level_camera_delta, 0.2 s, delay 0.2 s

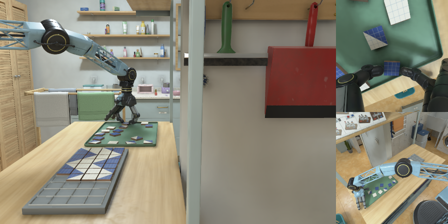R -238 351 1582, -3 100 2, -87 -4 50, 39, tips 0 -32 158, 30 124 157, 0 30 161, -30 124 157. Camera 364, 0 18 98, 100 0 0

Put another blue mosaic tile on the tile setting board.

R500500500500500500478t500505500i500500500m500493500r500500500
